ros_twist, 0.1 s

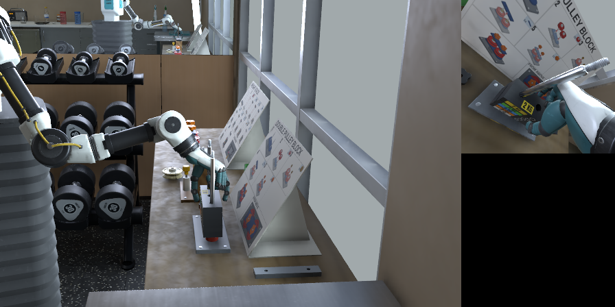R 529 -462 113, -5 -17 -98, 96 -29 1, 41, tips 15 8 124, 15 85 125, 6 43 74, -10 41 66, -22 40 59. Base. Camera 51 -1739 661, 37 88 -30, 93 -38 2

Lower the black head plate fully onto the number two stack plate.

twist: {linear: {x: 0.004, y: 0.001, z: 0.048}, angular: {x: 0.00, y: 0.00, z: 0.00}}
gripper: {position: 0.041}
thumb: {thumb_x: 0.000, thumb_y: 0.000, thumb_z: 0.000}
index: {index_x: 0.000, index_y: 0.000, index_z: 0.000}
middle: {middle_x: 0.000, middle_y: 0.000, middle_z: 0.000}
ring: {ring_x: 0.000, ring_y: 0.000, ring_z: 0.000}
little: {little_x: 0.000, little_y: 0.000, little_z: 0.000}
cmd_vel: {linear: {x: 0.000, y: 0.000}, angular: {z: 0.00}}
